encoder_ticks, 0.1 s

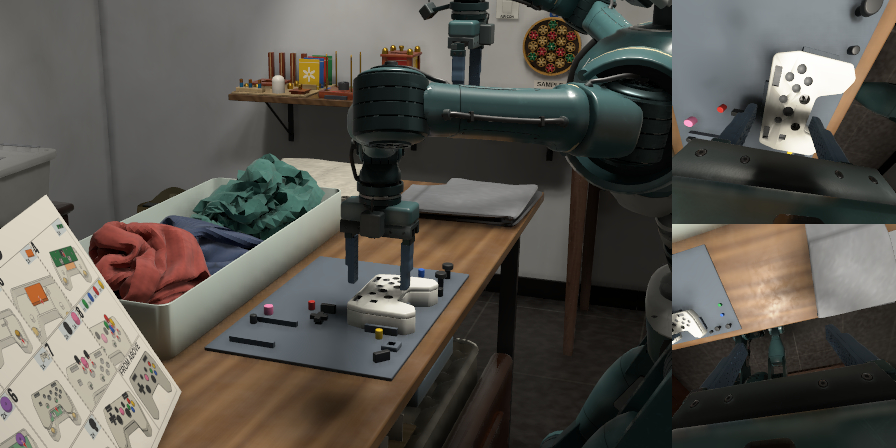R joints 123 60 -96 113 -66 104 -125, 378 -261 1130, 0 0 -100, 0 -100 0, 110. L joints 100 39 -114 113 89 -71 -17, 404 147 892, 0 1 -100, -100 0 0, 73. Torso joints 393. Base. Camera -34 1413 1381, 36 -89 -29, -93 -37 -1
3443,2729,953,3331,1296,3229,625,110,3181,2487,745,3334,3065,1243,1855,73,393,0,0,2048

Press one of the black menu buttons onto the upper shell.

3443,2729,953,3331,1296,3228,625,110,3176,2508,753,3273,3083,1240,1778,33,393,0,0,2048
